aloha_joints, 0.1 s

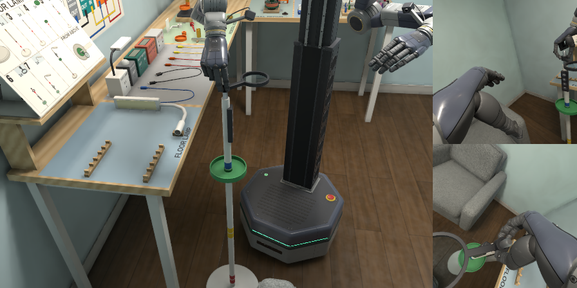R joints 38 35 -68 97 31 -75 15, 492 -74 1101, -9 6 -99, 91 41 -6, 21, tips 16 26 124, 24 62 125, 7 63 125, -10 38 59, -22 42 51. L joints 5 -22 61 111 91 -92 -56, 287 308 1149, 40 -50 -77, -86 9 -50, 96, tips 15 12 123, 21 -106 124, 4 -106 125, -13 -107 122, -28 -104 102. Torso joints 832. Base. Camera 1308 442 1604, -66 -45 -60, -53 84 -5
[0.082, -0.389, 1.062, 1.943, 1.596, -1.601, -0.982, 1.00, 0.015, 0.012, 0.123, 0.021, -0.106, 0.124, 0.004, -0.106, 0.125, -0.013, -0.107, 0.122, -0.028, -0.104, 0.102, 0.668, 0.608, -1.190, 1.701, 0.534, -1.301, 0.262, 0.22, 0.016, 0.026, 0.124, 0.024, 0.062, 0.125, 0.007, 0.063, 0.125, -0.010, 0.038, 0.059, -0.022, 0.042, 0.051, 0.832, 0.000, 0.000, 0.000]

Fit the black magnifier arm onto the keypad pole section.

[0.082, -0.389, 1.062, 1.942, 1.597, -1.600, -0.983, 1.00, 0.015, 0.012, 0.123, 0.021, -0.106, 0.124, 0.004, -0.106, 0.125, -0.013, -0.107, 0.122, -0.028, -0.104, 0.102, 0.679, 0.576, -1.205, 1.673, 0.513, -1.260, 0.241, 0.07, 0.020, 0.055, 0.114, 0.022, 0.048, 0.120, 0.006, 0.049, 0.119, -0.010, 0.038, 0.059, -0.022, 0.042, 0.051, 0.832, 0.000, 0.000, 0.000]
